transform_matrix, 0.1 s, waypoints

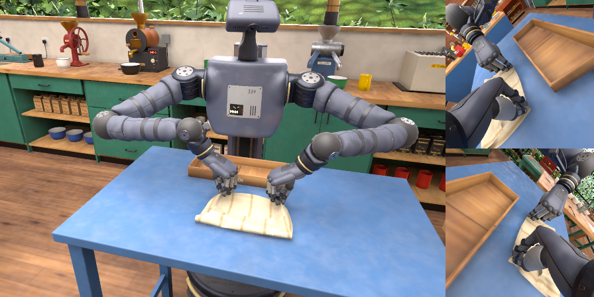R 390 -27 19, 0 0 -100, 10 100 0, 0, tips 15 37 125, 24 48 125, 6 48 126, -10 40 65, -21 39 58. L 409 139 20, 0 0 -100, 11 99 0, 0, tips 15 -39 126, 24 -50 126, 7 -50 127, -10 -40 65, -21 -39 59. Base. Camera 1195 75 533, -90 -12 -42, -15 99 2
right matrix: -0.995 0.095 0.000 0.390 0.095 0.995 -0.001 -0.027 0.000 -0.001 -1.000 0.019; gripper: 0.000; thumb: 0.015 0.037 0.125; index: 0.024 0.048 0.125; middle: 0.006 0.048 0.126; ring: -0.010 0.040 0.065; little: -0.021 0.039 0.058
left matrix: -0.994 0.109 0.002 0.409 0.109 0.994 -0.003 0.139 -0.002 -0.003 -1.000 0.020; gripper: 0.000; thumb: 0.015 -0.039 0.126; index: 0.024 -0.050 0.126; middle: 0.007 -0.050 0.127; ring: -0.010 -0.040 0.065; little: -0.021 -0.039 0.059
base: 0.000 0.000 0.000

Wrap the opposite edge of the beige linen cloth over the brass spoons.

right matrix: -0.995 0.095 -0.001 0.392 0.095 0.995 0.000 -0.028 0.001 0.000 -1.000 0.032; gripper: 0.001; thumb: 0.016 0.052 0.119; index: 0.022 0.041 0.122; middle: 0.006 0.041 0.122; ring: -0.010 0.040 0.062; little: -0.021 0.039 0.056
left matrix: -0.994 0.113 0.004 0.412 0.113 0.994 -0.001 0.139 -0.004 -0.001 -1.000 0.033; thumb: 0.016 -0.055 0.120; index: 0.021 -0.042 0.123; middle: 0.006 -0.042 0.123; ring: -0.010 -0.040 0.063; little: -0.021 -0.039 0.057
